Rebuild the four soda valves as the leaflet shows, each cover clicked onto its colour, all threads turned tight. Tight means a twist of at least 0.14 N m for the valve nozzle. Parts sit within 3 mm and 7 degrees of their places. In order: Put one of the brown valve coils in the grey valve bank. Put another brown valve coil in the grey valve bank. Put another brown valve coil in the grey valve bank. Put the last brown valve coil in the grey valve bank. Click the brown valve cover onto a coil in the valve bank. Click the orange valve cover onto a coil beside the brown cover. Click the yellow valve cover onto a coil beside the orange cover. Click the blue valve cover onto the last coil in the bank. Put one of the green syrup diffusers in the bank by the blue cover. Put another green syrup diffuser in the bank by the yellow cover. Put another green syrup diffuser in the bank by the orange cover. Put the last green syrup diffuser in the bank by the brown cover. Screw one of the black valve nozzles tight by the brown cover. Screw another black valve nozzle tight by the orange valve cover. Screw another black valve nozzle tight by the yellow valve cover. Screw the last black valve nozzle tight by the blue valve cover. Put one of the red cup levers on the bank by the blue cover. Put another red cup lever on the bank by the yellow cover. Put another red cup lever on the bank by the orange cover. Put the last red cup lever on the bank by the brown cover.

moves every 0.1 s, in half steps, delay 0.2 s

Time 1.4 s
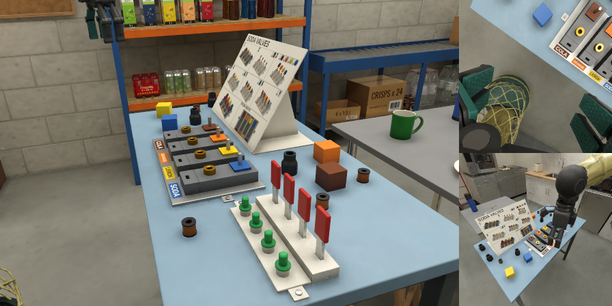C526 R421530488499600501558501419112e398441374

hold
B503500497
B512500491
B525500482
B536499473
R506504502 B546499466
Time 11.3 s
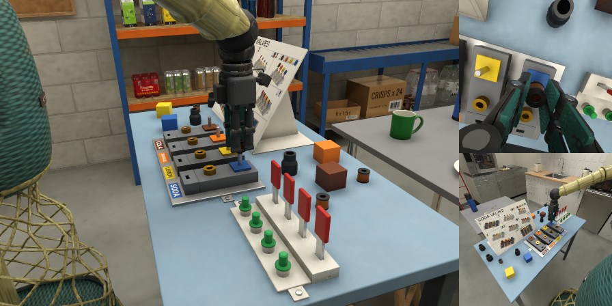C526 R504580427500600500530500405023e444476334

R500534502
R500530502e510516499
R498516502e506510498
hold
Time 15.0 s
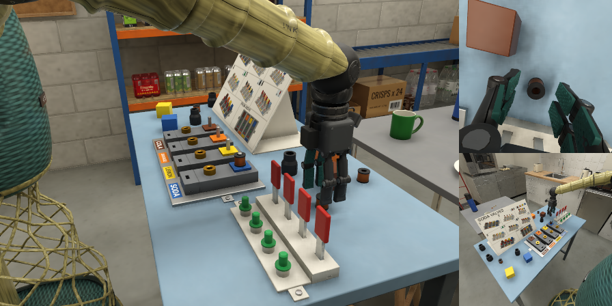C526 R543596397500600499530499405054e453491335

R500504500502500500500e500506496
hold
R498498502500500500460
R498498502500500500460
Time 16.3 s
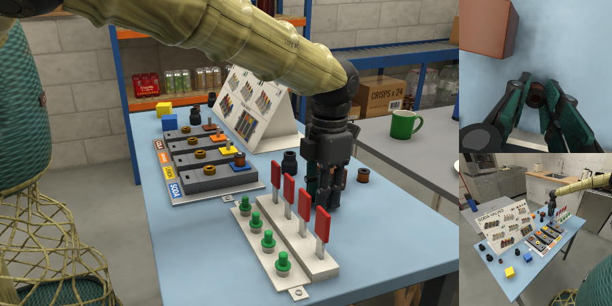C526 R543599397500600500530500405023e454492335

R452434552e482466499
R443440565e484466503
R436452572e489466509
R432462576e491466513
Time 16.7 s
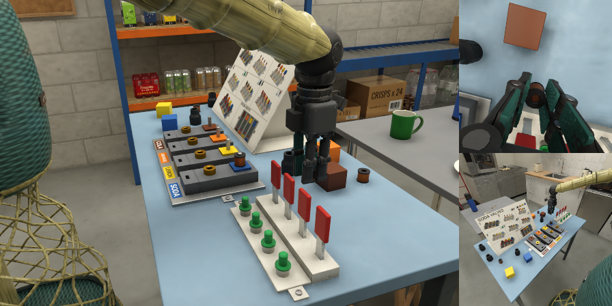C526 R536585405501600500530500405023e450486334

R430466578e495468516
R430472578e498468520
R428478578e502470526
R428482580e504470530
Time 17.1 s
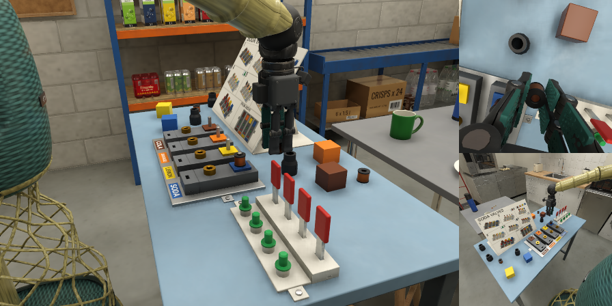C526 R521577422501600500530500405023e448478336

R428486580e507470536
R430496578e511472539
R436504572e513478541
R452514554e515488533
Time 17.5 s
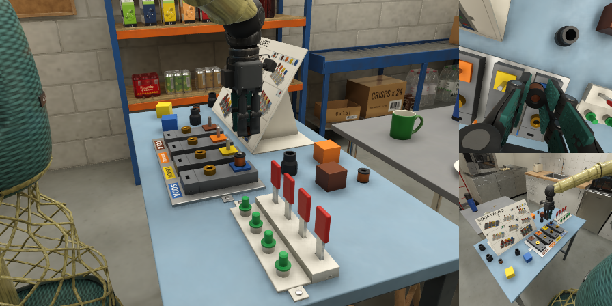C526 R504574441501600500530500405023e449469345

R471520533e514498523
R487516515e509502511
Re504504504
hold
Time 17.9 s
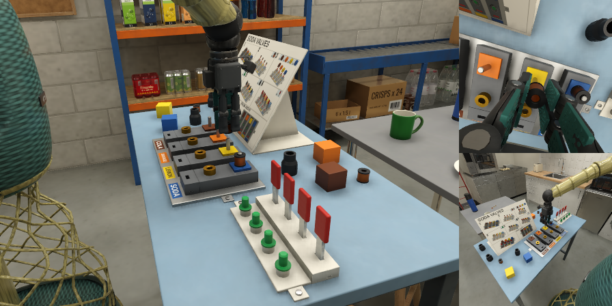C526 R497577449500600500530500405023e451467350

hold
R502508500
R504518500
R502520500
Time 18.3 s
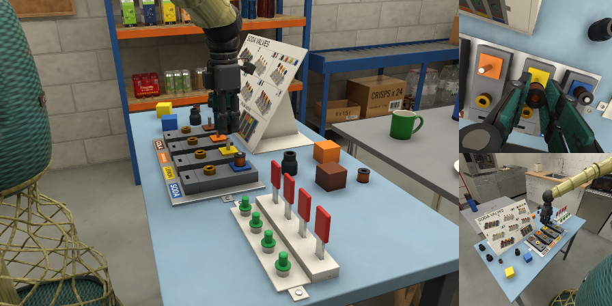C526 R497578449500600500530500405023e452468351

R500520502
R498524502
R498530502e512514505
R500534502e514516505
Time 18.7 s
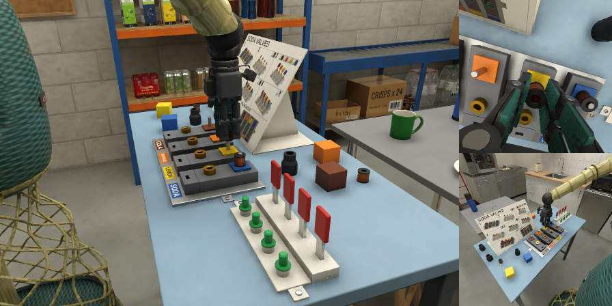C526 R497583449500600500530500405023e453469352

R500530502e513514507
R500516502
R498504502
hold
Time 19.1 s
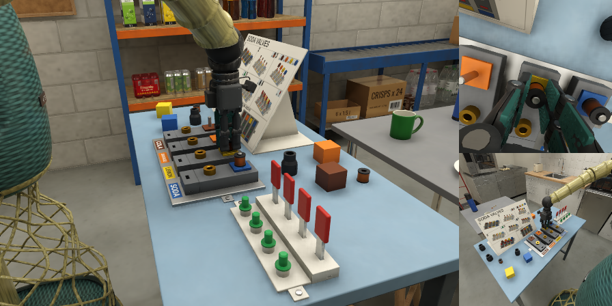C526 R497588449500600500530500405023e455472353

hold
R500502502500500500517
hold
hold
hold
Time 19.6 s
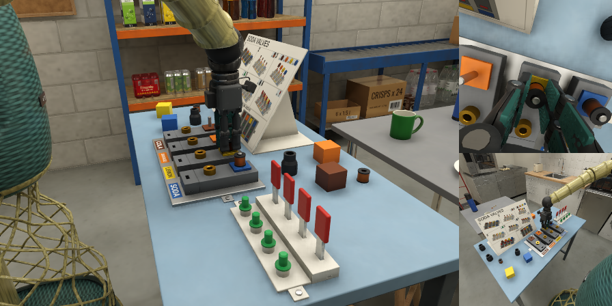C526 R497589449500600500530500405035e456472353

hold
hold
R498476500
R504452498
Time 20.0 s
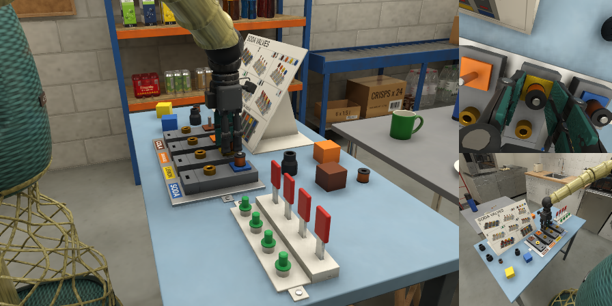C526 R497589449500600500530500405040e456472353

R527442488e483490483
R556448475498500500504e488502481
R581466463e499512486
R593484458500500500506e507518493
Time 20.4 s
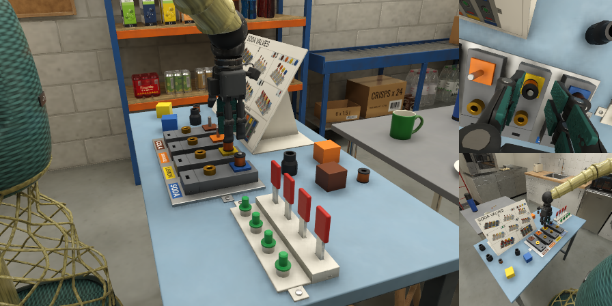C526 R501579447500600500530500405040e453469351

R597496458e514522499
R597500460500500500503e518524505
R599506462e523524512
R601508462500500498503e525526516
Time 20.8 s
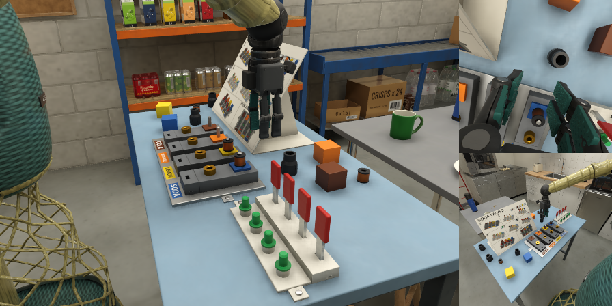C526 R522576438499600500530500405050e454473349

R599512464e530528520
R600514466e532530525
R600516470e537532533
R600520474e539536539
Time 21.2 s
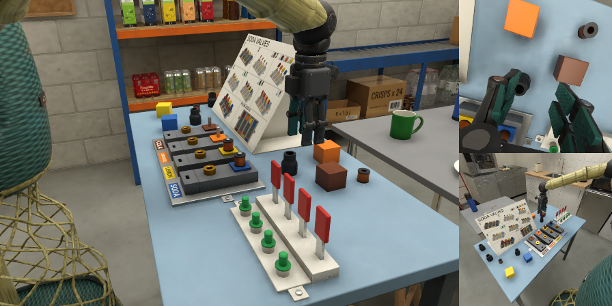C526 R546578428499600501530501405054e461481354

R597526480e542540545
R589530487e540542547
R568526496e534536541
R545520504
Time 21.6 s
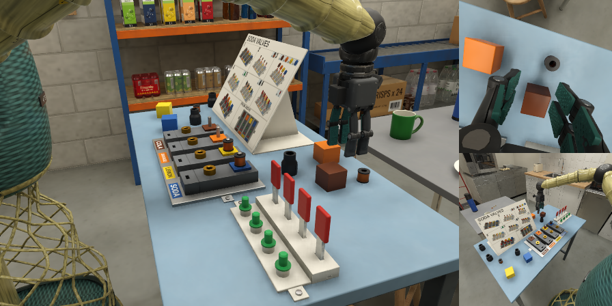C526 R567583423499600500530501405054e470490363

R520510504
hold
hold
hold
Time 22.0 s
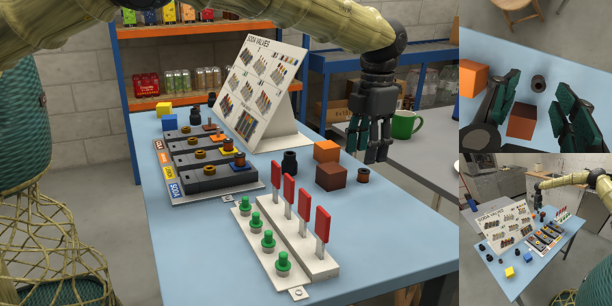C526 R573586424500600500530500405054e473493367

R500514496
R499530492
R497542492
R498546498
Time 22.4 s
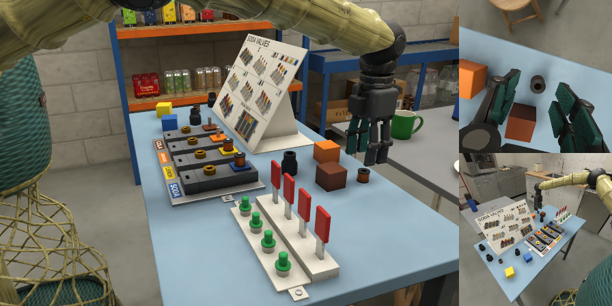C526 R573588423500600500530500405054e473494367

R498542502
R500532502e506520500
R500516500
hold
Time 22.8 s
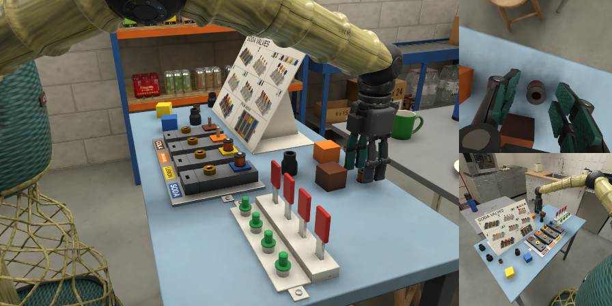C526 R573598422500600500530500405054e475498368

hold
R498498502500500500460
R498498502500500500460
R498500502500500500460
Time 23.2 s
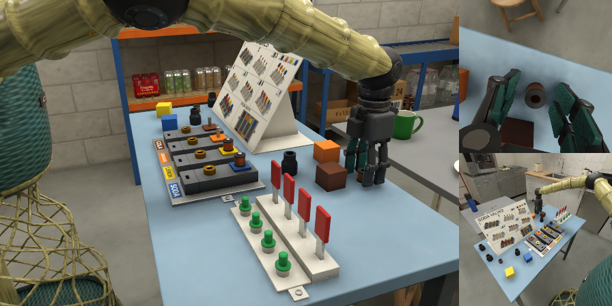C526 R573599422500600500530500405053e475499367

R500498500500500500465
hold
hold
R498500502
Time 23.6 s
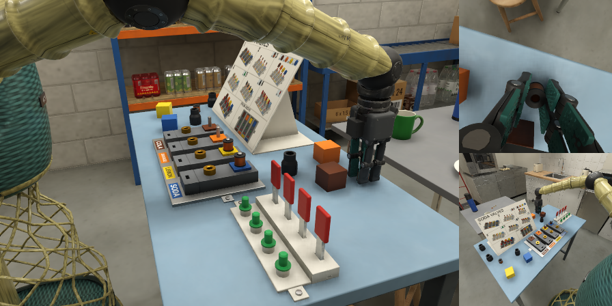C526 R573599422500600500530500405024e475499367

hold
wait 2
R496472502
R489446507
R466428521e479456484
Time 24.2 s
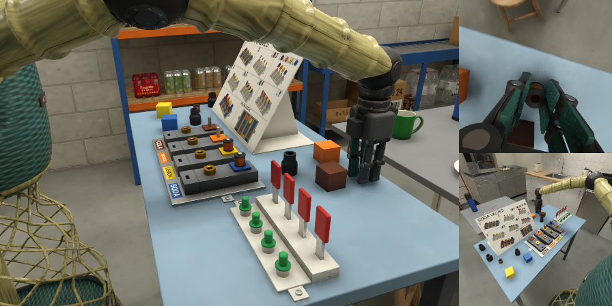C526 R573597422500600500530500405023e475498367

R441426535e472448478
R423436544e468444479
R414450549e468450481
R410460554e473456484
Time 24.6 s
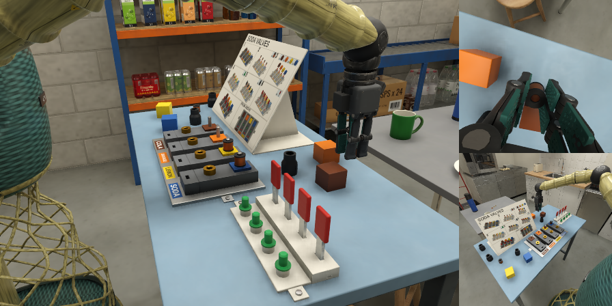C526 R562583429501600500530500405023e469487363

R408468554e475460488
R406474556e475462492
R404480556e478464498
R404484556e482466501
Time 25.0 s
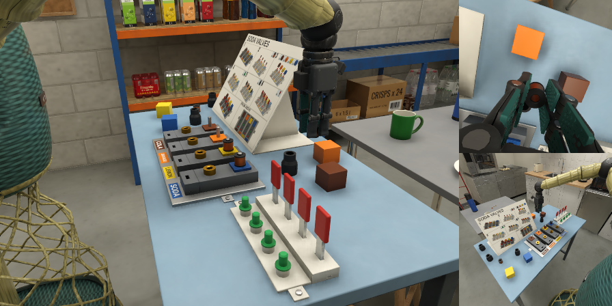C526 R544576439501600500530500405023e464479360

R402486556e484470505
R404490556e487472509
R404494556e489472515
R402498558e492472521
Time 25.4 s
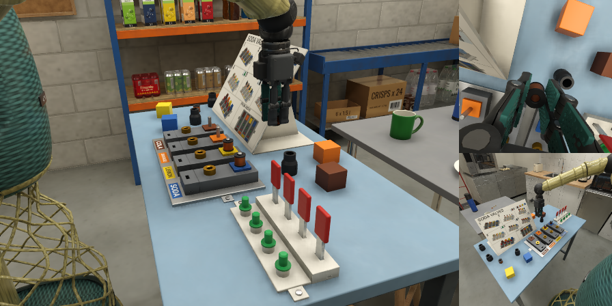C526 R521572452501600500530500405023e458470360

R402502558e494474525
R406508556e496476530
R414514551e501480532
R435520537e504488530
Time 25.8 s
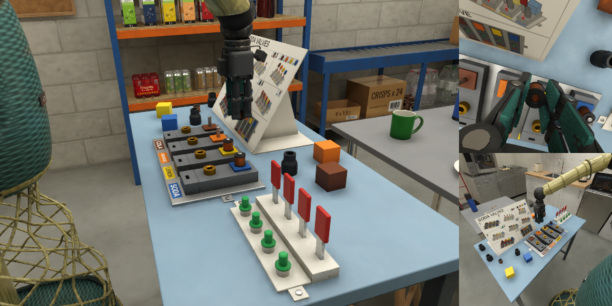C526 R500573464501600500530500405023e456463365

R460524523e508498521
R481518512e507504511
R496506504500500500500e504502504
hold
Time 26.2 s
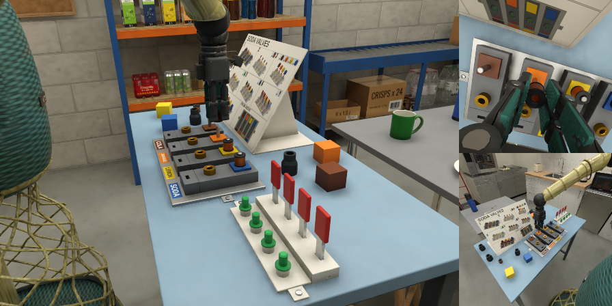C526 R490577470500600500530500405023e457461370

R500498500
R500500500
R502508500
R502516502
R502520502
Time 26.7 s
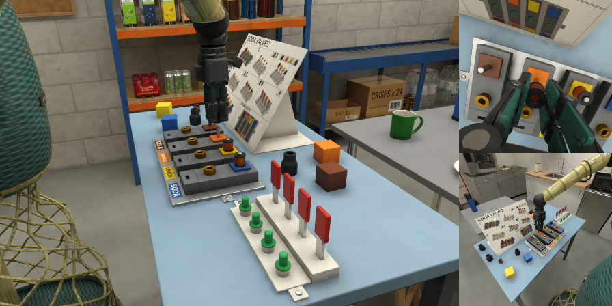C526 R490577470500600500530500405023e458462371

R500520500
R498526500
R498530502e513516507
R500532502
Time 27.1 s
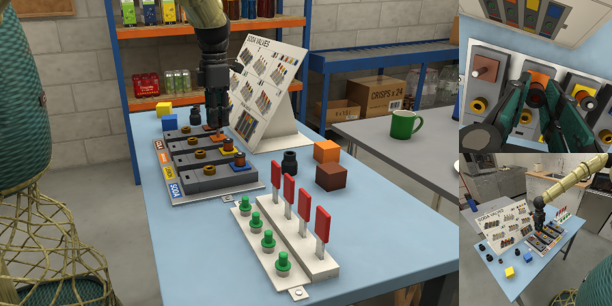C526 R491581470500600500530500405023e459463372

R500528502
R498516502
hold
hold
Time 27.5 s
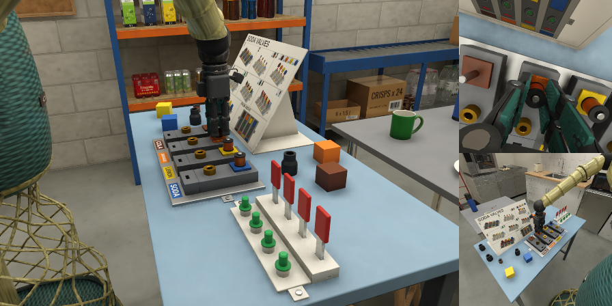C526 R491588470500600500530500405023e461466374

R500504502500500500516
hold
hold
hold
